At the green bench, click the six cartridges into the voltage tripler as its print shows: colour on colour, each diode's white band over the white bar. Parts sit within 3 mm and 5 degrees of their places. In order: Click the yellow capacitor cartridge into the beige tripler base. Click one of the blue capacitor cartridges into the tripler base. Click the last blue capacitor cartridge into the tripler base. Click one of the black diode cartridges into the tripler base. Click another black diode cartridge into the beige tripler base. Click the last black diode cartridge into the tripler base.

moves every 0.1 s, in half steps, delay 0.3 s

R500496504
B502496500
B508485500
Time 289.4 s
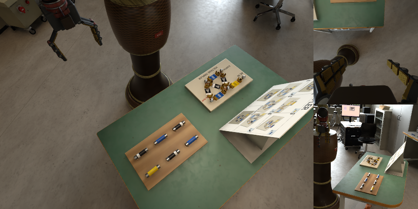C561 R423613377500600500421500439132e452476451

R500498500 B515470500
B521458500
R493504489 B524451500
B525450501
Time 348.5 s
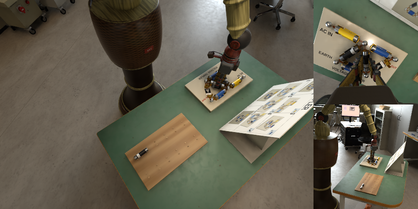C561 R573678383500600500460500408016e527519415

hold
hold
hold
hold
R498496500500500500508
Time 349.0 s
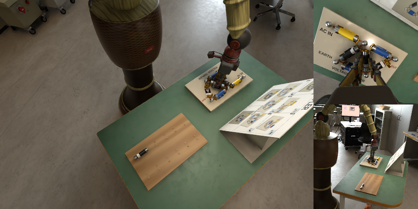C561 R573678383500600500460500408021e527519415

R498486500
R496470498
R482454484500494498500
R457444465500486498500
R432452441500480500500
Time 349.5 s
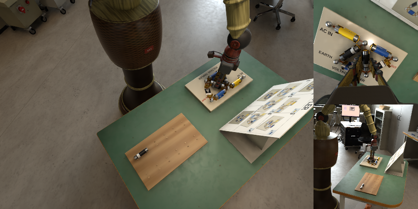C561 R573678383500600500460500408026e527519415

R415466423500474500500
R406484416500472500500
R402490414500472500500
R402494416500472502500
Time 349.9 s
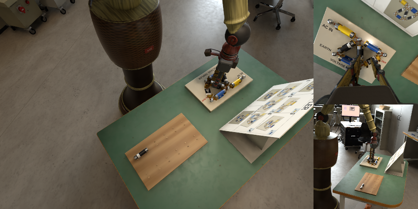C561 R566668377501600499468500405034e520511413

R402496414500472502500
R402498414498472502500
R402498414498472502500
R402498414498470502500
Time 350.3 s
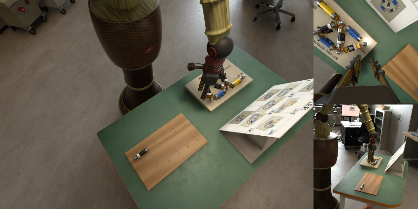C561 R547666359501600500487500401034e508509403

R402498414498470500500
R402500414498472500500
R402500416500472502500
R403498412498472502500
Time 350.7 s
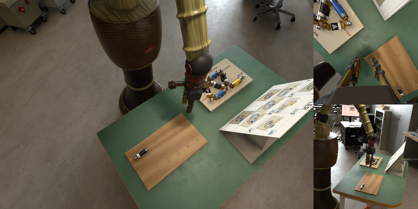C561 R527666341501600500508500400034e496510393

R402498414498472502500
R404500416498472502500
R406504416498472502500
R410510418498472502500
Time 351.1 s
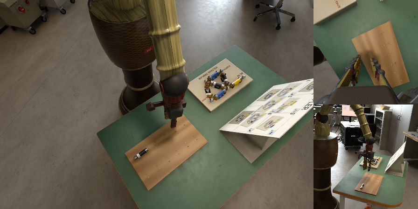C561 R508666323501600500528500404034e484514383

R415518425498474502500
R430526438498478502500
R447534452498482502500
R467534470498486502500
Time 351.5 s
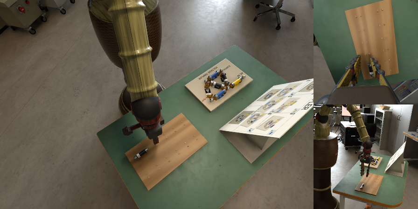C561 R488667305501600500546500411034e473521375

R483530486498490502500
R496518498498494500500
R500508502
R500500502
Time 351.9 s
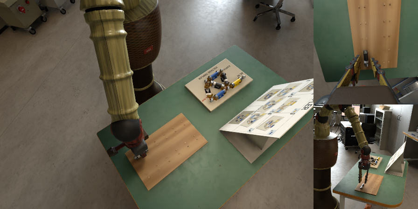C561 R476674294501600501558500418034e466530368

hold
hold
hold
hold
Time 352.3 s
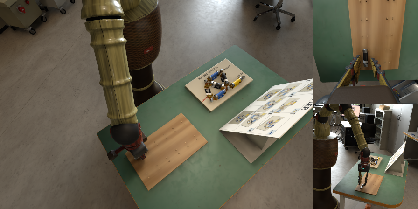C561 R475677293501600500560500420034e466533367

hold
R504496504
R505496507
hold
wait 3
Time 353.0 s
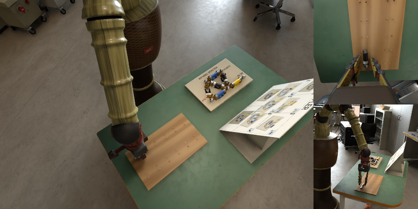C561 R476678294501600500560500420034e466533367

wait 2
R500504502
R498514502
R498522504
R498522502500500500466
R500518504
R500512502
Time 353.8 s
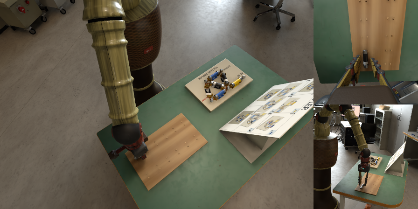C561 R476679294501600500560500420034e466534366

hold
hold
hold
hold
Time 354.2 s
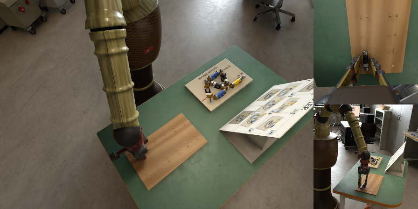C561 R476684294501600500560500420031e466538365

R502482504
R504462504500498500500
R513434513498492500500
R525420527500484500500
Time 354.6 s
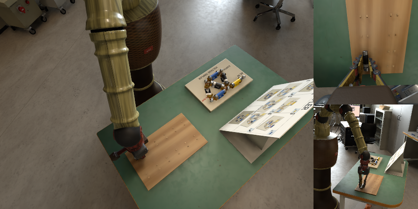C561 R476684294501600500560500420017e466538365

R551422551500476502500
R573440572502472502500
R586460583502470500500
R590474586502470500500
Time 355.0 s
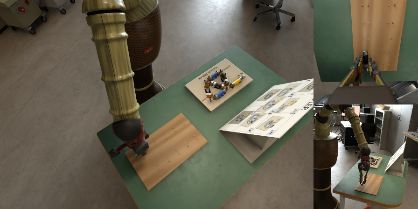C561 R478673296501600499564499423016e467528369

R589488588502470500500
R591494588502470500500
R591496590502472498500
R591496590502472498500
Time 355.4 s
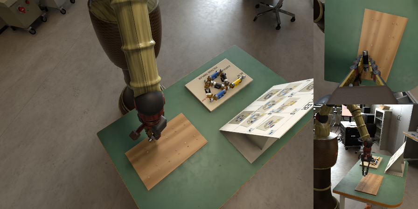C561 R494665311500600499578500438016e477516379

R591498590500470498500
R591498590500470500500
R591496590500470500500
R591498590502470498500
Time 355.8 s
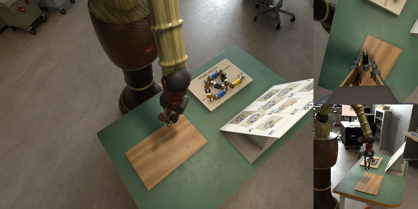C561 R513664329500600500589500455016e488511387

R591498588502472498500
R590500586502472498500
R586500581500472498500
R582504579502472498500
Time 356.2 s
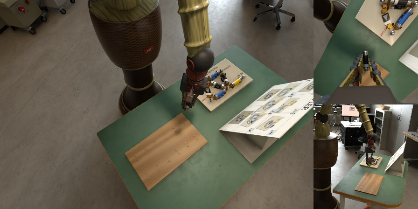C561 R532664347499600499597501475016e499508397

R573510572502476498500
R562516563502480498500
R546522545500482498500
R529528529500486498500
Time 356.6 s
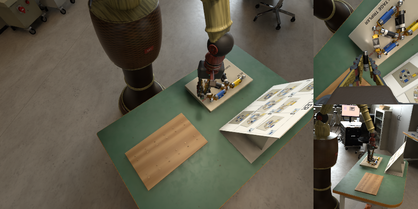C561 R550665364499600499600501495016e510508406

R512528515500490498500
R502522504500494498500
R496512500
hold
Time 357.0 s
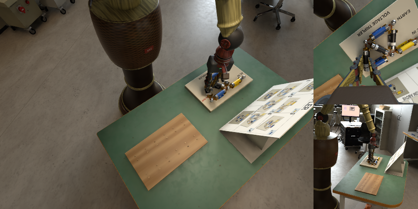C561 R561670374499600499600501508016e518512411

hold
hold
hold
hold
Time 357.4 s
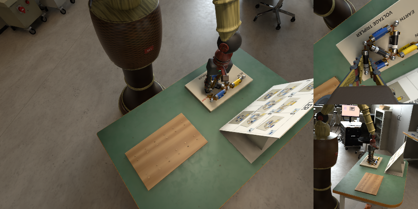C561 R561674375500600499599500511016e519515410

R496498498
hold
hold
R496496500
hold
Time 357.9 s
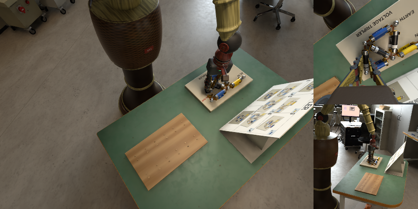C561 R561674375500600499599500511016e519515410

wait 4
R498498500
R498500498
R498502498
R498506500
R498510502
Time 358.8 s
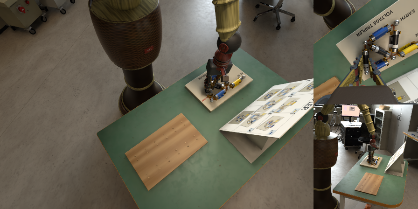C561 R561674374500600499599500511016e519515410

R496514502
R496518502
R498520500
R498520502
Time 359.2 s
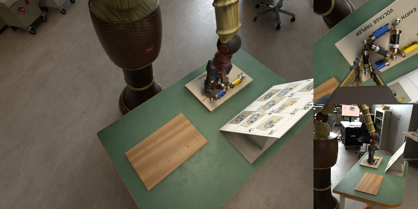C561 R561676374500600499599500511016e520516409

hold
R498506502500500500500
R498500502
hold
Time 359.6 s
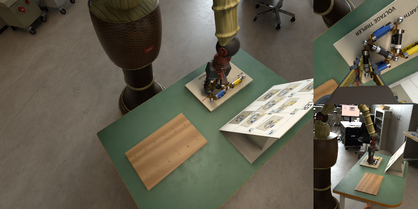C561 R561678374500600500599500511016e521519408

hold
R496496502
hold
hold
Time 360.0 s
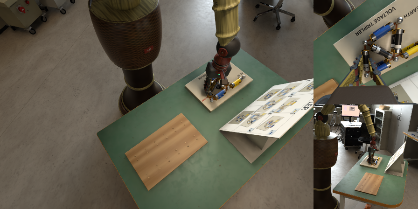C561 R561678374499600500599501511016e521518408

hold
R498496502500500500510
R498496502500500500509
hold
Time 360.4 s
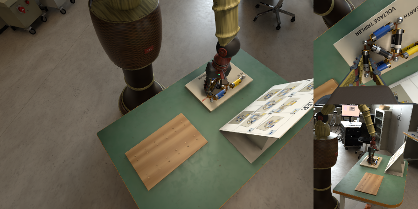C561 R561678374500600500599500511016e521518408

hold
hold
hold
R496496500500500500508
R496484500
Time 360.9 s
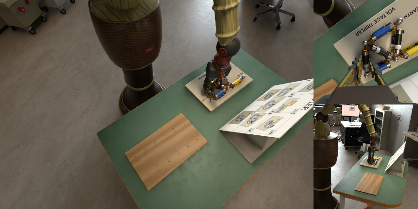C561 R561678374499600500599501511025e521518408

R498468500498500500534
R498436502
R493408505
R483386512500500498500
R469382525
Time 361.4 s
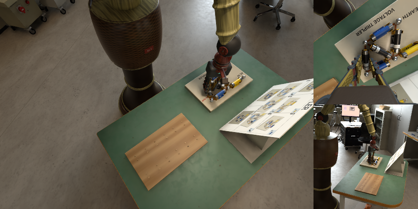C561 R561676374499600500599501511028e520516409

R454392537
R447406547
R445428547
R452450539
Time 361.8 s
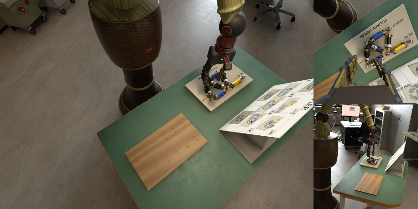C561 R558655377501600499599499511060e511500417

R467472527
R480486514
R491494505
hold
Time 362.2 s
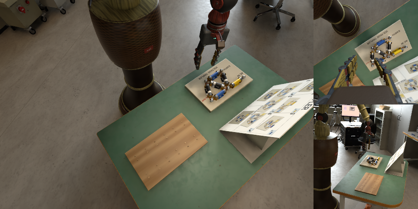C561 R548640386501600498599499511060e499487427

hold
hold
hold
R496496502
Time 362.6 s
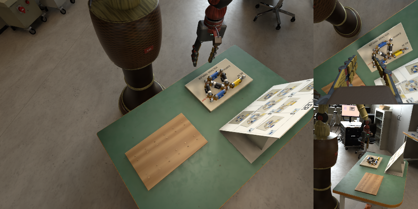C561 R546639387500600499599500511060e498485428

hold
R496496502
hold
hold
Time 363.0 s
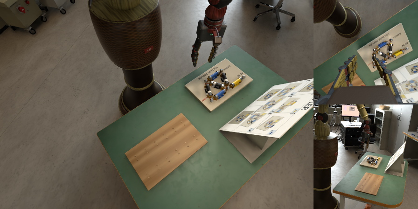C561 R546639387500600499599500511060e498485428

hold
hold
hold
hold
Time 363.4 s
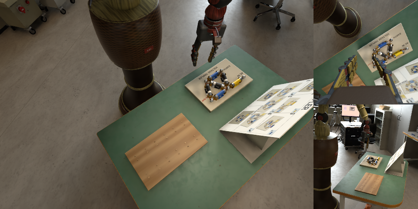C561 R546639388500600499599500511060e497485428

hold
hold
hold
hold
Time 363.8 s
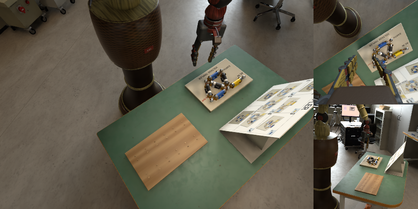C561 R546639388500600499599500511060e497485428

done
